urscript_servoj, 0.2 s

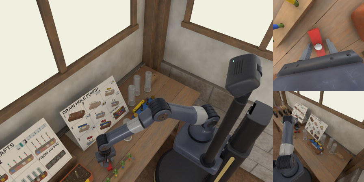R joints -55 66 48 0 66 80, 410 510 20, 0 1 -100, 42 91 1, 52. Torso joints 475. Base. Camera -73 888 1267, 41 -55 -73, -79 -61 2
servoj([-0.9657, 1.1480, 0.8372, 0.0085, 1.1488, 1.3955])
rq_move(135)
set_torso([0.475])
set_base([0.000, 0.000, 0.0000])

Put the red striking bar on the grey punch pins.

servoj([-0.9652, 1.1509, 0.8374, 0.0085, 1.1447, 1.3951])
